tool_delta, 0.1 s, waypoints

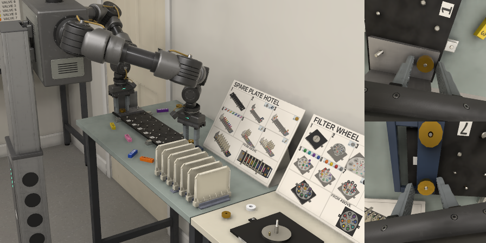R 36 906 2071, 0 100 0, -74 0 67, 42. L -280 905 2439, 0 100 0, -86 0 -52, 42. Base. Camera 947, 0 37 93, 100 0 0

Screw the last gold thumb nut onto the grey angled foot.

R500500482500500499500 L500500481500500500500 B500500500
